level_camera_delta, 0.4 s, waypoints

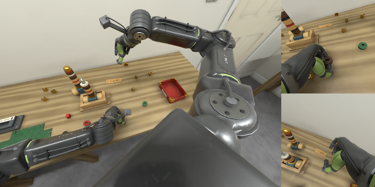R -116 312 439, -37 92 -12, -28 1 96, 29, tips 16 17 107, 16 78 108, 6 43 74, -10 40 66, -21 39 60. L -103 544 244, 34 92 19, 50 0 -87, 18, tips 17 -23 106, 17 -68 108, 6 -44 75, -10 -40 67, -21 -39 60. Base. Head -41 53. Camera 547, 0 80 59, 100 0 0

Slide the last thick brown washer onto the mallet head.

R500500500t500500500i500501500m500500500r500500500l500500500 L500500500500500500496t500498500i501505500m500500500r500500500l500500500 B500500500
